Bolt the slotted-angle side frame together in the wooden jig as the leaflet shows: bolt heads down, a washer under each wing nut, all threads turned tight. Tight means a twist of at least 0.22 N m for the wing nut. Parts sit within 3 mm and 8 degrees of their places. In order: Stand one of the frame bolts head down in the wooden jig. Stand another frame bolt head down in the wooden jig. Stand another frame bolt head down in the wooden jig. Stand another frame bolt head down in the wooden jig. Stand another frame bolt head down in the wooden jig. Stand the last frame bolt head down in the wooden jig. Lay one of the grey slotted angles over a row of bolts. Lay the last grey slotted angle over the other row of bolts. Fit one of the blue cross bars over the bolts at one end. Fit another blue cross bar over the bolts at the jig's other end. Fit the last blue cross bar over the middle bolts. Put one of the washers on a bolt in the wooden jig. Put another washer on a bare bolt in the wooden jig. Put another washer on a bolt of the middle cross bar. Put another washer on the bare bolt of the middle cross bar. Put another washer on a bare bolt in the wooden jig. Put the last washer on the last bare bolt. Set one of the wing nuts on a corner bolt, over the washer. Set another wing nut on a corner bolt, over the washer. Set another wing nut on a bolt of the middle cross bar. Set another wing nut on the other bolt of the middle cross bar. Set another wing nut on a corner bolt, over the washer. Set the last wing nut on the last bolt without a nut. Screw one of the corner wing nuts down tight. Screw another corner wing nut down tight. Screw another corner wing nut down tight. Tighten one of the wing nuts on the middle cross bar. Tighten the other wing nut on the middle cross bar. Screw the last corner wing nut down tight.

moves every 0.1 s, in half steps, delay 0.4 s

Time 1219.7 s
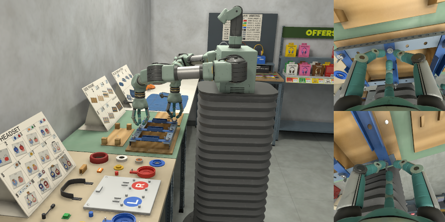C516 R509652738500600500579500561022t500481646i516509647m483509647e524577804 L459652705500600500470500596022t500519647i516490647m484490647e485570643

R498496487500362500500 L503498497501382501500
R501498487500360500500 L504498498500384500500
R504498487500360500500 L507498498500384500500
R505498488500360500500 L507496501500384500500
R508496488500360500500 L507498501500382500500
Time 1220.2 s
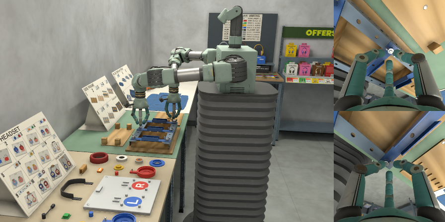C516 R507652737500600500483500599022t500481646i516509647m483509647e518567801 L459651705500600500407500536022t500519647i516490647m484490647e485574642

R509496490500362500500 L507498501500382500500
R511496491500362500500 L506496503500384500500
R511498494500364500500e483466474 L506496503500386500500
R513498495500366500500e491482486 L504498504500388500500
R513498498500368500500e492484485 L503498506500388500500
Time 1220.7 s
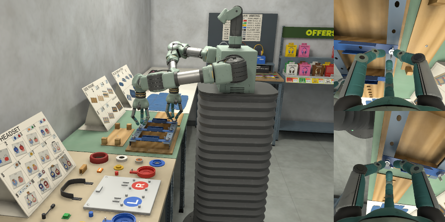C516 R507652735500600500405500531022t500481646i516509647m483509647e513558795 L460652705500600500414500448022t500519647i516490647m484490647e485578641

R511500500501380499500e488480478 L503502506500400500500
R507516498 L501516501
R503530497500488500500 L501530499500492500500
R497528497500556500500e500540508 L503528494500550500500
R494514497500604500500e509542519 L504512493500588500500
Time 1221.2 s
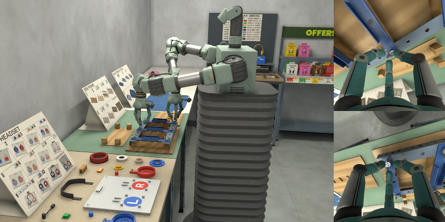C516 R509652734500600499425499433022t500481646i516509647m483509647e510551790 L461652707500600500485500401022t500519647i516490647m484490647e487583641

R493502499500628500500e518546528 L504500490500608500500
R493498502500636500500 L502498489501614501500
R493498505500638500500m498498500 L501498487501616501500
R495500506500638500500m497498500 L498498487501616501500t500500499
R496500507500638500500 L497496489500616500500
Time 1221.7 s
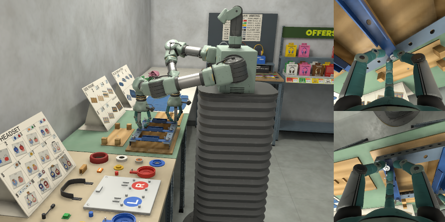C516 R509656733500600500414500448022t500481647i516509647m485511646e508555789 L461656706501600500469500405022t500519647i516490647m483490647e487586642

R498498509500638500500 L495498490500614500500
R499498510501638501500m496498501 L495496493500614500500t500501500
R502498510501638501500 L494496495500616500500t500502501
R505498510500638500500m495499501 L493496496500616500500m501501499
R506498508500638500500m496499501 L493496499500616500500
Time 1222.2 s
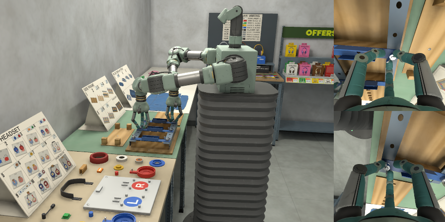C516 R507656735500600499413500550021t500481647i516509647m486510646e514566797 L460657704500600500406500465022t500518646i516490647m483490647e486581640

R507498507500638500500m496499501 L494496500500614500500
R509498505500638500500 L494496500501616501500
R512498505501638501500e522536509 L494498500501616501500t500502501
R511498502501636501500m498500501 L494498503500616500500
R513498501500636500500m499500501 L496498504500614500500
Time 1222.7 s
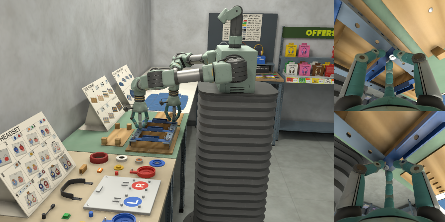C516 R507656737500600500502500600023t500480647i516509647m483509646e521576802 L458657703500600499414501551022t500519646i516490647m484491646e485576642

R511498500500638500500t500502499 L497496506500614500500
R513498498500638500500t500503499 L497498506500616500500
R511498494501638499500m502500499 L499498507500616500500m501500500
R511498491501638499500 L502498507500616500500t500501500
R509498490500638500500m503500499 L505496507500616500500
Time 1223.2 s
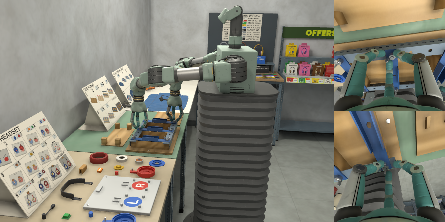C516 R509656738500600500588500547024t500480647i516509647m481509648e527585805 L456656704500600500485500599022t500519647i516490647m483491646e485573644

R508498488501638501500 L505498507500616500500
R505498488501638501500 L506498505500614500500m502500500
R504498487500638500500 L509498505500614500500
R501498487500638500500 L509498505500616500500
R498498487500638500500e509542481 L510498504500616500500t500499500m503499499
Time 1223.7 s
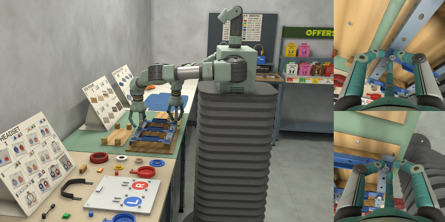C516 R511656737500600500583500445023t500481647i516509647m483510647e531595804 L456657706500600500568500573023t500520647i516490647m482491647e486571648

R497498489500638500500e502526483 L510498501501616499500
R494498492500638500500m500497499e497512489 L511498500501614499500
R493498493500626500500e494504492 L510496498500606500500
R496498496500586500500m500496499e495502493 L507498498500572500500m503499500
Rt500499500m499496499
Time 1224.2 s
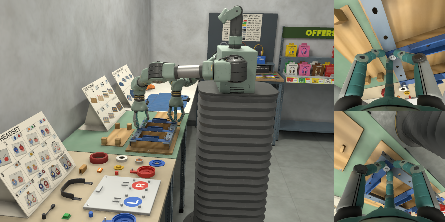C516 R511657735500600500492500400022t500482646i516509647m484511647e535606800 L457657708500600500600500493023t500520647i516490647m482491647e486569650

L503498500500510500500m503499500
R501498499m498496500 Lm503499499
hold
R503494500500490500500m498496500 L501494499500490500500
R507484501500448500500 L499484499500456500500m503499499
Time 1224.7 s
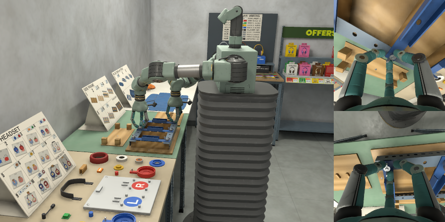C516 R510657734500600500430500429021t500482646i516509647m485511646e534608798 L459657708500600500579500439022t500520647i516490647m483491647e486568650

R509474502500402500500m497496500 L496474499501418501500
R509470505501372501500 L496470496501392501500e497496494
R510474507501362501500 L495474493500384500500m500501500e498504493
R507484507500360500500m501501500 L495484490500384500500m498501501
R506492508501360499500m502503500 L498492490500384500500
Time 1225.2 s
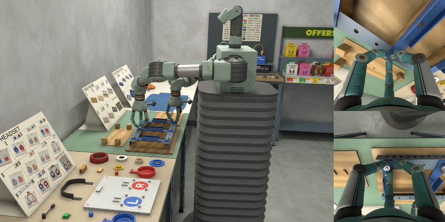C516 R510656734500600499443500418022t500481646i516509647m484509646e534606799 L458656708500600500587500451022t500519647i516490647m484490647e486568650

R502496510501362499500 L500496492500384500500
R500498508500362500500 L502498491500382500500
R498498509500362500500 L502498491500382500500
R498498509500360500500 L502498491501384501500
R495496506500360500500 L504496493501384501500
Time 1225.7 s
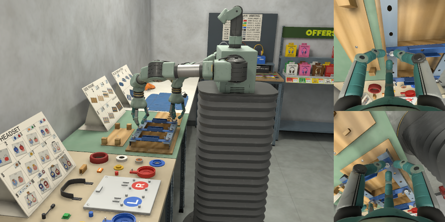C516 R511652736500600500544500410022t500481646i516509647m483508646e529594803 L457652707500600500593500537022t500519647i516490647m484490647e485567648

R494496503500360500500 L505496494500384500500
R492496500500362500500e480450498 L504496496500382500500
R490496499500362500500 L504498496500382500500
R491496498500360500500 L504498496500382500500
R491498495500360500500 L504498496500384500500
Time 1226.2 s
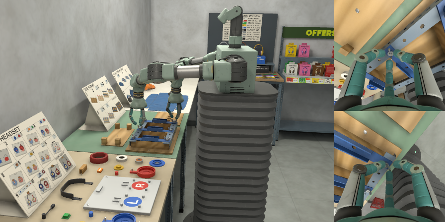C516 R510652738500600500600500497022t500481646i516509647m484509646e527584805 L457652706500600500528500596022t500519647i516490647m484491647e485569645

R493498493500360500500 L503496497500384500500
R494498492500362500500 L503498497500384500500
R495496490500362500500 L501498496500382500500
R498496487500360500500e471454476 L503498494500382500500e501524501
R499496486500360500500e469450474 L503496494499382501500
